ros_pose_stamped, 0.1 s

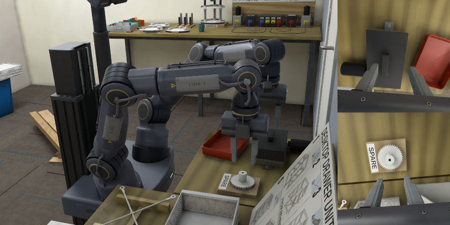R 504 -252 113, 0 0 -100, 100 -1 0, 38. L 533 -21 118, 0 0 -100, -100 0 0, 57. Base. Camera 627 -1105 598, -33 86 -38, 94 34 -5
right_pose: {position: {x: 0.5038, y: -0.2523, z: 0.1130}, orientation: {x: -0.710, y: -0.705, z: -0.002, w: 0.000}}
right_gripper: {position: 0.0380}
left_pose: {position: {x: 0.5334, y: -0.0212, z: 0.1184}, orientation: {x: -0.707, y: 0.707, z: 0.001, w: 0.000}}
left_gripper: {position: 0.0572}
base: {forward: 0.0000, left: 0.0000, turn_left: 0.000}

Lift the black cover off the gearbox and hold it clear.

right_pose: {position: {x: 0.5041, y: -0.2520, z: 0.1130}, orientation: {x: -0.709, y: -0.705, z: 0.000, w: 0.001}}
left_pose: {position: {x: 0.5334, y: -0.0223, z: 0.1178}, orientation: {x: -0.707, y: 0.707, z: 0.001, w: 0.000}}
left_gripper: {position: 0.0542}
base: {forward: -0.0001, left: -0.0001, turn_left: 0.000}
